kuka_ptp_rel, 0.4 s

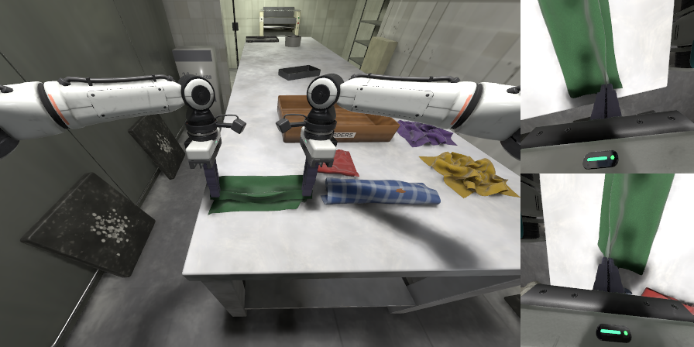R joints 99 28 -101 85 107 -91 -35, 469 -133 44, -18 0 -98, 98 1 -18, 2. L joints 100 28 -101 85 108 -90 -34, 465 127 44, -18 -1 -98, -98 -1 18, 2. Torso joints 397. Base. Head 0 45. Camera 151 0 429, 71 0 -71, 0 -100 0

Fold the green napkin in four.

R: PTP_REL {A1 -1.45, A2 0.36, A3 -0.39, A4 1.11, A5 -0.87, A6 1.20, A7 0.61}
R: GRIP(0.0)
L: PTP_REL {A1 -1.55, A2 0.14, A3 -0.43, A4 0.51, A5 -0.60, A6 0.89, A7 0.24}
L: GRIP(0.0)
